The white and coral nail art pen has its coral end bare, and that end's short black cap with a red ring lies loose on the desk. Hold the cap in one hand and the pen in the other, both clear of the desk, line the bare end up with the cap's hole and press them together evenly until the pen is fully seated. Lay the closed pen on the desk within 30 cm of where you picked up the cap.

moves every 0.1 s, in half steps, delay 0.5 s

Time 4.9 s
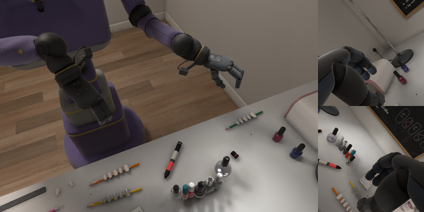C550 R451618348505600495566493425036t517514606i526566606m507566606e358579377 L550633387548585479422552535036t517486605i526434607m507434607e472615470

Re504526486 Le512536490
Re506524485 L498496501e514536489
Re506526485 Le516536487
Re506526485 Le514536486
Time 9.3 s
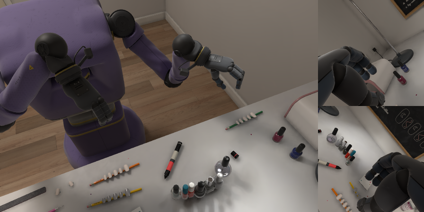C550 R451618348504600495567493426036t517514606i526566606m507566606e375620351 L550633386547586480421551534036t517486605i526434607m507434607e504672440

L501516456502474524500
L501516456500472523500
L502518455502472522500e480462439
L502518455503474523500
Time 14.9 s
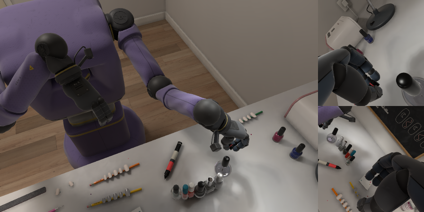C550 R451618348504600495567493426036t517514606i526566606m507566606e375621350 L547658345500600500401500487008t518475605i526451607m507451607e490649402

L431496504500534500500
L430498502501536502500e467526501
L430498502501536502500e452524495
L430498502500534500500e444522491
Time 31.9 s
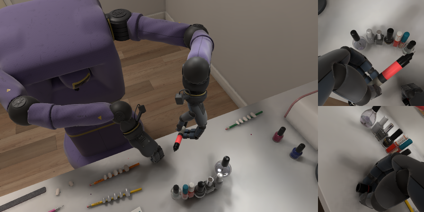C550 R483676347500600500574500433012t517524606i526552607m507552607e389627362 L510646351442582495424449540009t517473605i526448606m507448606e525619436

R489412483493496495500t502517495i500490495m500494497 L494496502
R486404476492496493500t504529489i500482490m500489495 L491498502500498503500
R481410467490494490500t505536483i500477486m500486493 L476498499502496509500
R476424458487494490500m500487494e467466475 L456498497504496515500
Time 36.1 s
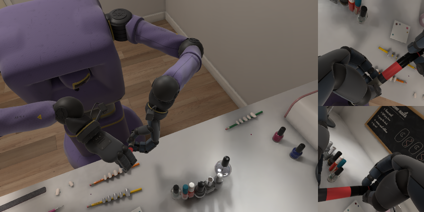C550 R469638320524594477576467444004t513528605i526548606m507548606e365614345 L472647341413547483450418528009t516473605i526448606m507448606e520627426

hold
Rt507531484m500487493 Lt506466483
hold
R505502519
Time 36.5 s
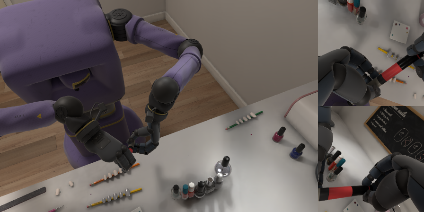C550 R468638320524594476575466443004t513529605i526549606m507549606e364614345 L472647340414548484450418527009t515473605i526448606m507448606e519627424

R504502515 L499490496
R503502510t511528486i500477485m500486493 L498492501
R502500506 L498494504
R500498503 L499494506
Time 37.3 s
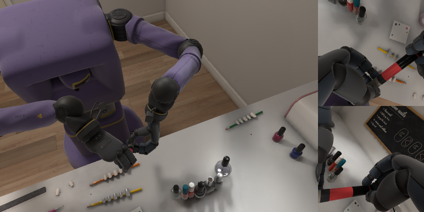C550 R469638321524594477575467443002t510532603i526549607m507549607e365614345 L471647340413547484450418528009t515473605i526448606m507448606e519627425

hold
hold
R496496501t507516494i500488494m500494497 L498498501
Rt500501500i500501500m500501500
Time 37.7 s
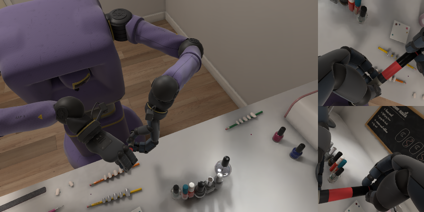C550 R469638321524594478576467443001t510531604i526548606m507548606e365614345 L471647341413547483450418528009t516473605i526448606m507448606e520627426

Rt500498500i500502500m500502500 L498496501
Rt500496500i500504500m500504500
R496490498t502490500i500510499m500510499
R493480495t506484501i500517500m500515500e501488502
R491466492t506488501i500514500m500512500e498480501 L505498503501502494500t504467483
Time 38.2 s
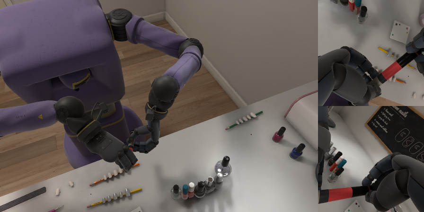C550 R469638321524594478576467443002t510531604i526548606m507548606e365614345 L471647341413547483450418528009t516473605i526448606m507448606e520627426

R490456488t505494501i500507500 L516498507500504490500
R489456486i500501500m500501500 L532498511498506481500
R490458488 L545498515499510473500
R494472492500502500500 L555498517498512468500
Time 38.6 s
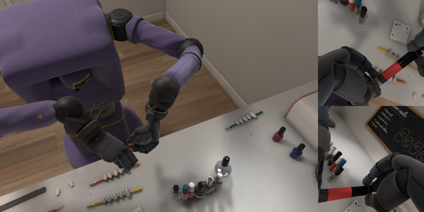C550 R469637320524594478576467443012t510526604i526553606m507553606e365614345 L472647341413547483450418528009t516473605i526448606m507448606e520627426

R496486498 L558500518498514468500
R498494501 L556502519498514466500
L558500518498514466500e507480515
R497496503 L556500519498514466500
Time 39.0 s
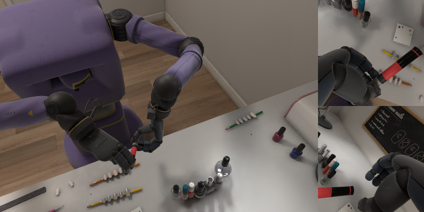C550 R467630317524594478576467443035t516515605i526565606m507565606e364609346 L476647342417554485444422530009t516473605i526448606m507448607e520626427

L559500519498512466500t503467484
L556502519498512466500
L556500519498512466500
L556500519498514466500
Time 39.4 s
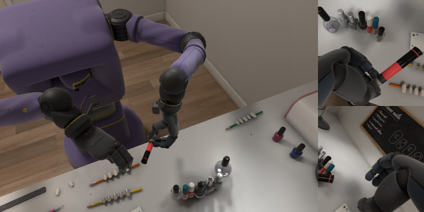C550 R467626316524594478575467443034t516515605i526565606m507565606e364607346 L489648346431572492431438537009t516473605i526448606m507448607e522623430

L556502519498514466500
L556502519498514466500
L556502519496512467500
L553506519498512468500
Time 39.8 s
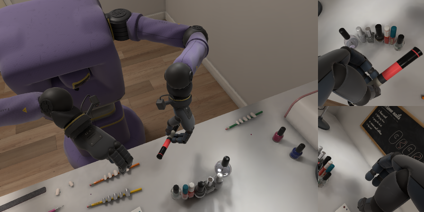C550 R467626316524594478575467443034t516515605i526565606m507565606e364607346 L503650350451587496421458545009t515473605i526448606m507448607e524619435

L549514517499512470500
L540532514498508478500e505508519
L530550512498504488500e504514517
L520564509499502493500e503522513
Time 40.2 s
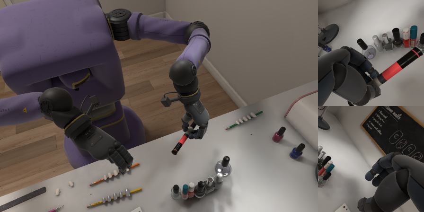C550 R467626316524594477575467443034t516515605i526565606m507565606e364607346 L517651354475597499418480554009t515473605i526448606m507448607e527619440

L513572507e501526507
L508564504e499522498
L505548503
L500532503
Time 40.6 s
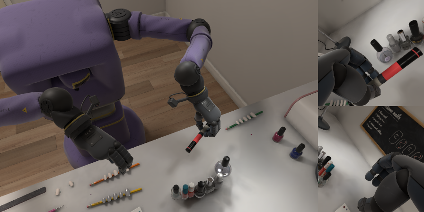C550 R467626316524594477575467443034t516515605i526565606m507565606e364607346 L528655357496600498420497561009t515473605i526448606m507448607e528620447

L498520501
L498512501
L498506501
hold
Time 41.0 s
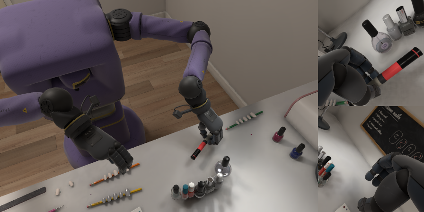C550 R467626316524594477575467443034t516515605i526565606m507565606e364607346 L532670358499600498421500561009t515473605i526448606m507448607e529625449

hold
Lt501474490i500518491m500510496
Lt500491498i500506498m500503499
Lt500501500i500499500m500499500
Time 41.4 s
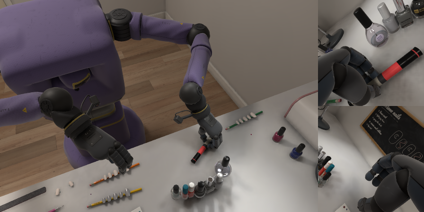C550 R467626316524594477575467443034t516515605i526565606m507565606e364607346 L533676358499600498421500561009t515473605i526448606m507448606e529627449

Lt500503500i500496500m500496500
Lt500504499i500495500m500494500
Lt501511500i500486500m500487500
L497500503t501512500i500489500m500485500
Lt501508500m500486499
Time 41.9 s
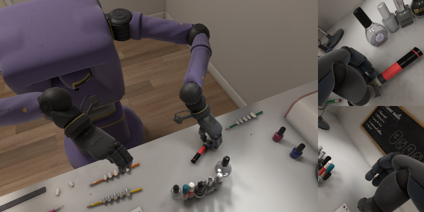C550 R467626316524594477575467443034t516515605i526565606m507565606e364607346 L533676358499600498421500561010t515474606i526448606m507448606e529627449

Lt501502500m500490499
Lt501499500m500493500
Lt501498500
L497494503t501494499m500499500
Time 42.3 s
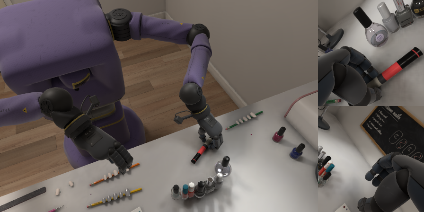C550 R467626316524594477575467443034t516515605i526565606m507565606e364608346 L533676358499600498421500561020t515479605i526443606m507443606e529627449

L498486501t501487498i500508499m500503500
L498470501t502479496i500514497m500508499
L498456501t502478494i500516496m500509499
L497446503t499509502i500498501m500498501
L497438503
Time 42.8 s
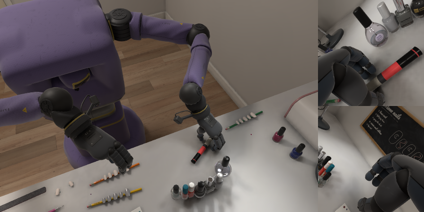C550 R467626316524594477575467443034t516515605i526565606m507565606e364607346 L533677358499600498421500561038t516486605i526432606m507432606e529627449

L500430503
L500430503
L500444503
L498462501
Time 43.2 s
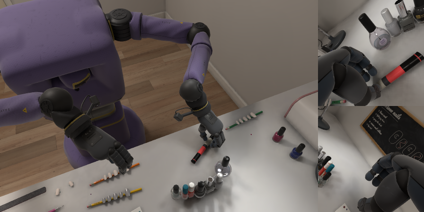C550 R467626316524594477575467443034t516515605i526565606m507565606e364607346 L533672358499600498421500561011t518468602i526441605m507441605e529625449

L498480501
hold
hold
hold
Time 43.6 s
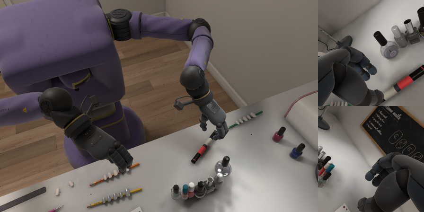C550 R467626316524594477575467443034t516515605i526565606m507565606e364607346 L533658359499600498421500561032t516483606i526435606m507435606e529621450

hold
L497496503
hold
hold
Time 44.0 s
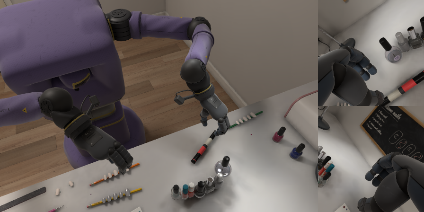C550 R467626316524594477575467443034t516515605i526565606m507565606e364607346 L533653359499600498421500561033t516484606i526435607m507435607e529620449

hold
hold
hold
hold
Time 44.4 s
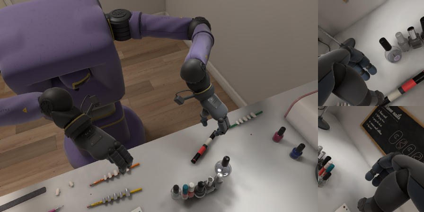C550 R467626316524594477575467443034t516515605i526565606m507565606e364607346 L533653359499600498421500561033t516484606i526435607m507435607e529620449

hold
hold
hold
hold
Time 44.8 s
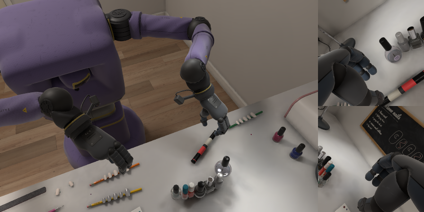C550 R467626316524594477575467443034t516515605i526565606m507565606e364607346 L533653359499600498421500561033t516484606i526435607m507435607e529620449

done
